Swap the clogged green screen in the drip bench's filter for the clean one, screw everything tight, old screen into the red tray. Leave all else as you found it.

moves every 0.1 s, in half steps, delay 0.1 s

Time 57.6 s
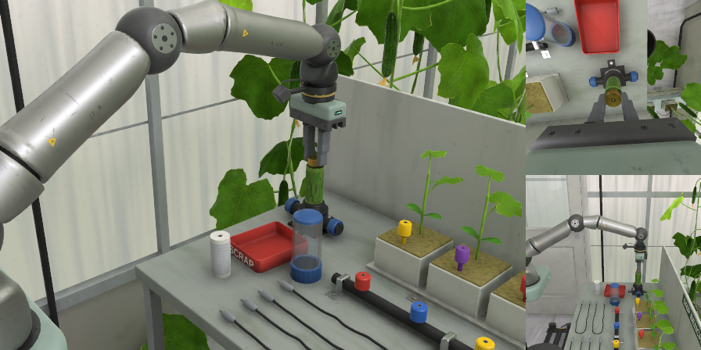C524 R526621544500600500429500571027e457547487

R500500500500392500500
R500500500500390500500
R500500500500390500500
R500500500500390500500
R500500500500390500500
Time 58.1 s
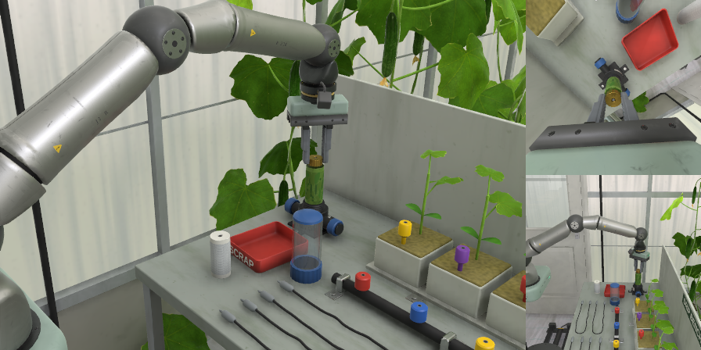C524 R526621544500600500403500475027e461546483

R501500499500390500500
R501500499500390500500
R500500500500390500500
R500500500500390500500
R500500500500394500500
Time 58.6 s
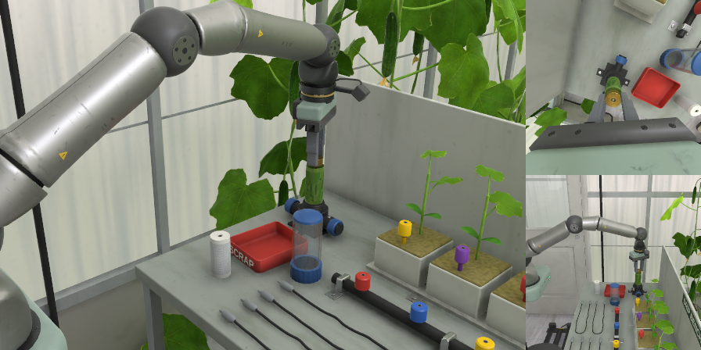C524 R526621544500600500483500401027e465546478

R500500500500410500500
R500500500500430500511
R500500500500460500500
R500500500
R500500500500498500500
